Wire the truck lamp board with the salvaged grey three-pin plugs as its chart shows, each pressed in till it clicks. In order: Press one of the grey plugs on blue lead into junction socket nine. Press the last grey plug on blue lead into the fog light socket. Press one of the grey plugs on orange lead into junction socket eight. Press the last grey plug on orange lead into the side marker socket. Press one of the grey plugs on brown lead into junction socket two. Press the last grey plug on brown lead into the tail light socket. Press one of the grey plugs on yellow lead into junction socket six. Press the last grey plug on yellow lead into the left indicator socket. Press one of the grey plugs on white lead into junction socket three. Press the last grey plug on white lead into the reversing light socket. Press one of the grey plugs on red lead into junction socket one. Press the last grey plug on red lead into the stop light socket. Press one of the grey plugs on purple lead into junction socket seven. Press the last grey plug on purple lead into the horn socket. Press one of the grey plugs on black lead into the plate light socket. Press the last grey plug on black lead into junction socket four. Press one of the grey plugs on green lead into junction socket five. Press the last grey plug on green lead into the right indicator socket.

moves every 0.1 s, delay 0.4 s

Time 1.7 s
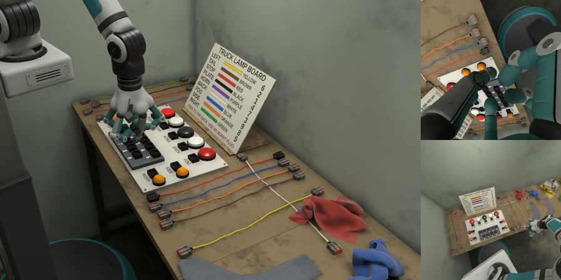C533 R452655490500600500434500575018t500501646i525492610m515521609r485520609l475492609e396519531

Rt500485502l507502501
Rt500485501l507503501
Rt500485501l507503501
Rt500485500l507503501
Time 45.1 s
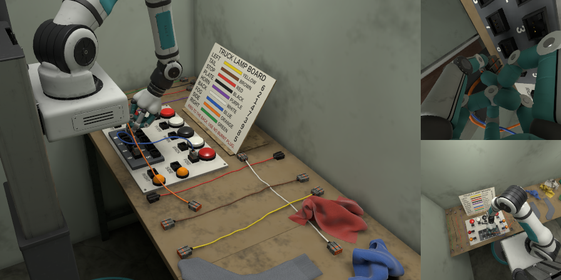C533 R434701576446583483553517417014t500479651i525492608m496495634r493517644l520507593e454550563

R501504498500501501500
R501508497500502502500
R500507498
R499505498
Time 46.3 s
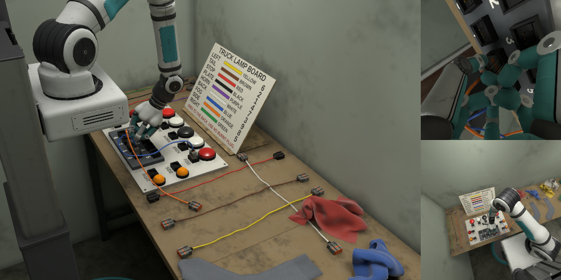C533 R434710576443581486551522417015t500479651i525492608m496495634r492517644l520507593e458559566

R499507497501501500500
R497506500493500495500m500501501
R497506498499500499500
R499506495508500504500
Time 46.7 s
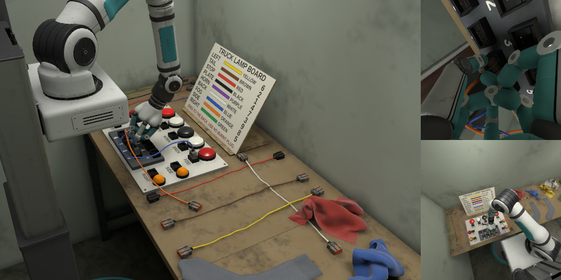C533 R434711576445582484552518416015t500479651i525492608m496494633r491517644l520507593e457560567

R499507497502500500500m501502502
R496507500493500495500
R496507500496501497500m501500501
R498507498503501500500m502501502
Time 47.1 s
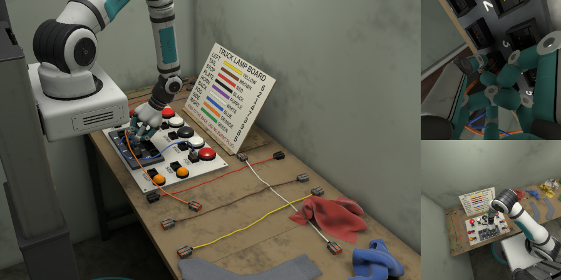C533 R434711576445582483551518416016t500479651i525492608m496494633r491517644l520507593e457561568

R498506497504501501500m504501503
R498506497m504502504
Rm505503504
Rm505504505
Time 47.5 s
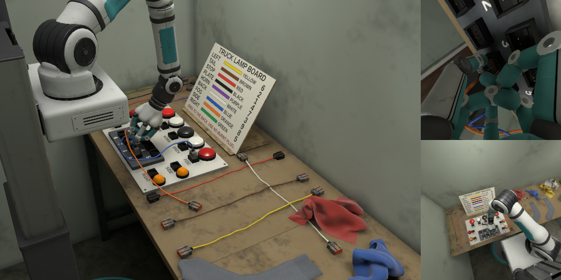C533 R434712576445582481552515416016t500479651i525492608m495494632r490516644l520507593e457561568

hold
R498503498
R498499498
R498497497
R498497497501500500500m499500500
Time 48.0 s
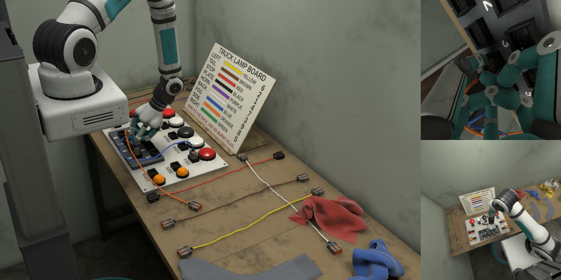C533 R434712576444582484551518416016t500478652i525492608m496493632r490516644l520507593e457561568

hold
Rm497500499r506480489
R499497498m497500499
Rm499500500
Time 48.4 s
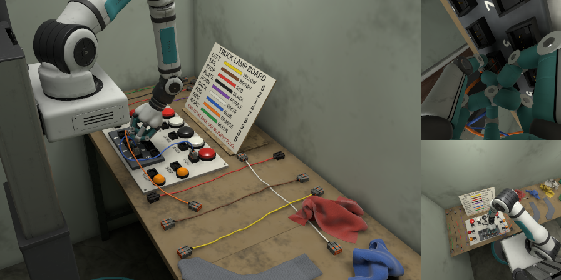C533 R434711576445582484551518416015t500479652i525492608m497494634r492517644l520507593e457560567

R499498498t500505496m501500500r499497497
Rt500489499r495506499
Rt500488499
Rt500487499r495506499
Rt500487498r493507501
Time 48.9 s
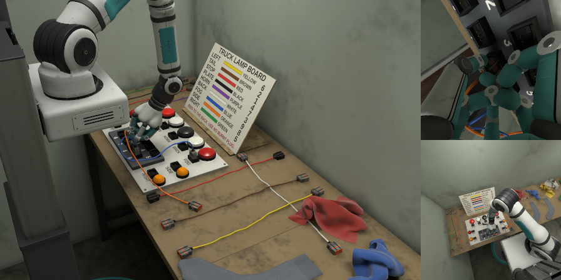C533 R433711576445582485551519416016t500479652i525492608m494495633r492517644l520507593e457560567

Rt500486498r496503503
Rt500497497r498498503
Rt500503498r501492501
Rt500505499r500490500
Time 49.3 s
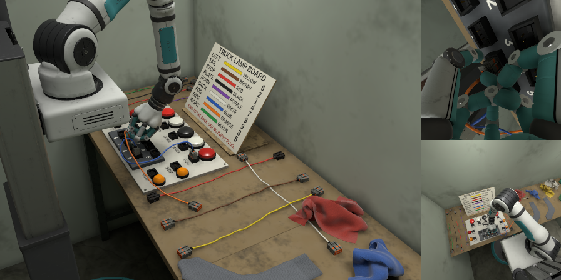C533 R433711576445582485551519416025t500468650i525492608m495494633r491519641l520507593e457560567

Rt500503500r498497502
Rt500501500r497499503
Rr494503504
Rt500499500r493505504
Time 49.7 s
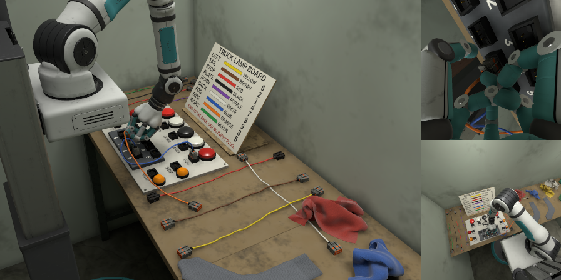C533 R433711576445582485551519416030t500460647i525492608m495495633r490518643l520507593e457560567

R499498499r493506503
R501490499r498503500
R504480499501501500500t500502500r501500498
R511469501500501500500t500503500r503498498
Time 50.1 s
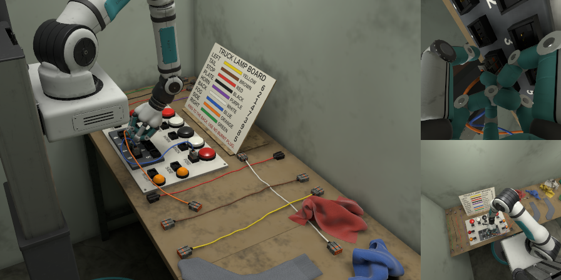C533 R433711576445582485551519416028t500463647i525492608m495495633r488517647l520507593e457560567

R519464503499502500500r503497499
R529468501500508497500
R537477497502516493500t500501500
R539488493503523488500
